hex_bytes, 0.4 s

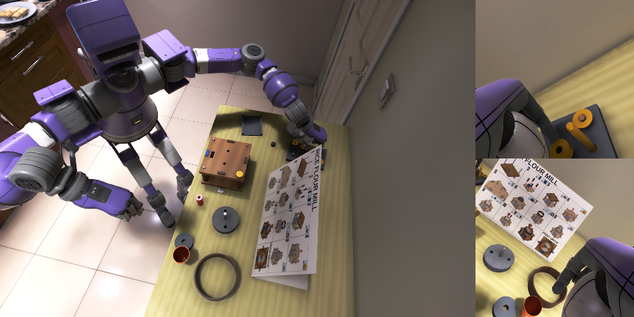R -276 623 252, 0 100 0, 98 0 -18, 28, tips 15 17 124, 15 76 125, 6 44 74, -10 40 66. L 322 865 625, 0 100 0, -100 0 7, 11, tips 15 -27 124, 15 -64 125, 7 -44 66, -10 -42 58. Base. Camera 1786, 1 83 55, 100 -1 0

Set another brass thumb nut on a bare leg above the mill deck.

800800800800800800B5980080080080080080080080080080080080087491E3DE80D803999FFF800800800800800800800800800800800800800800800
